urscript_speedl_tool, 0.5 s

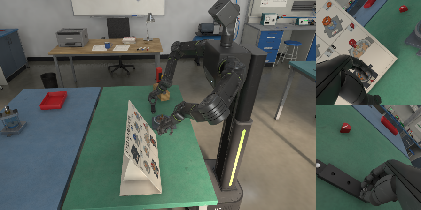R -36 831 1414, 0 100 0, -99 0 10, 4, tips 13 31 104, 20 47 105, 5 47 105, -8 34 51, -18 33 46. L 45 765 964, 0 100 0, 99 0 -11, 42, tips 12 -12 104, 20 -67 105, 5 -67 105, -8 -34 55, -18 -33 50. Base. Camera 854, 0 51 86, 100 0 0

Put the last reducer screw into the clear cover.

speedl(in_tool([0.005, -0.002, -0.034, 0.00, 0.00, -0.10]), a=5) # right
rq_move(255) # right
set_thumb([0.000, 0.000, 0.000]) # right
set_index([0.000, 0.000, 0.000]) # right
set_middle([0.000, 0.000, 0.000]) # right
set_ring([-0.002, 0.002, -0.002]) # right
set_little([0.000, 0.000, 0.000]) # right
speedl(in_tool([0.000, 0.000, 0.000, 0.00, 0.00, 0.00]), a=5) # left
rq_move(121) # left
set_thumb([0.000, 0.000, 0.000]) # left
set_index([0.000, 0.000, 0.000]) # left
set_middle([0.000, 0.000, 0.000]) # left
set_ring([0.000, 0.000, 0.000]) # left
set_little([0.000, 0.000, 0.000]) # left
set_base([0.000, 0.000, 0.000])
